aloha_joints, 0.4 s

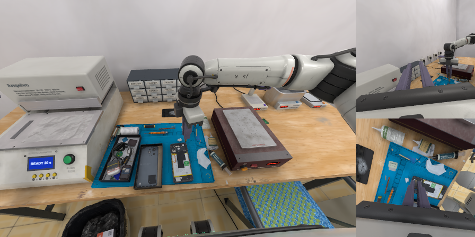R joints 98 24 -96 100 -84 85 154, 435 -64 92, 0 0 -100, -98 -20 0, 9. L joints 58 129 -71 126 29 47 -114, 377 344 355, 73 -68 1, -68 -73 0, 24. Torso joints 260. Base. Head -5 46. Camera 150 -7 480, 70 -6 -72, -9 -100 0
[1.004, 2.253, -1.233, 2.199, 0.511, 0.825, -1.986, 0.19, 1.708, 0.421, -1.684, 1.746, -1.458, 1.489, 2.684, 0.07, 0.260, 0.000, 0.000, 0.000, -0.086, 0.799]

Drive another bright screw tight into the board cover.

[1.004, 2.253, -1.233, 2.199, 0.511, 0.824, -1.986, 0.19, 1.708, 0.420, -1.686, 1.746, -1.460, 1.486, 2.730, 0.00, 0.260, 0.000, 0.000, 0.000, -0.086, 0.798]
